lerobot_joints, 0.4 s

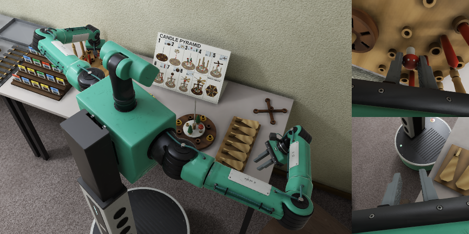R joints 76 72 -90 102 -58 100 -118, 412 -381 189, -59 36 -72, 53 85 0, 30. L joints 92 91 -121 76 88 -49 -146, 425 804 64, 17 18 -97, -71 70 1, 26. Torso joints 670. Base. Camera -389 -718 1473, 44 46 -77, 72 -70 -1
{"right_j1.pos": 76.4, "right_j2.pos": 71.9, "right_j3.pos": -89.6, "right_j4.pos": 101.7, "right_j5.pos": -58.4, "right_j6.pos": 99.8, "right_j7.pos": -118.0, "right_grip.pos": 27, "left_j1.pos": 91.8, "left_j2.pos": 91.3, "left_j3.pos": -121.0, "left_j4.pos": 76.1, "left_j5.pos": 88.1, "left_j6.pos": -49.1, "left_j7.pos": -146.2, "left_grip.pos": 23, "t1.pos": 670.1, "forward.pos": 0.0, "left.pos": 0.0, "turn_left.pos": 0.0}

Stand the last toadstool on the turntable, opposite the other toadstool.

{"right_j1.pos": 76.4, "right_j2.pos": 71.8, "right_j3.pos": -89.6, "right_j4.pos": 101.7, "right_j5.pos": -58.4, "right_j6.pos": 99.8, "right_j7.pos": -118.1, "right_grip.pos": 27, "left_j1.pos": 94.3, "left_j2.pos": 96.0, "left_j3.pos": -114.3, "left_j4.pos": 84.9, "left_j5.pos": 82.3, "left_j6.pos": -57.7, "left_j7.pos": -145.4, "left_grip.pos": 0, "t1.pos": 670.1, "forward.pos": 0.0, "left.pos": 0.0, "turn_left.pos": 0.0}
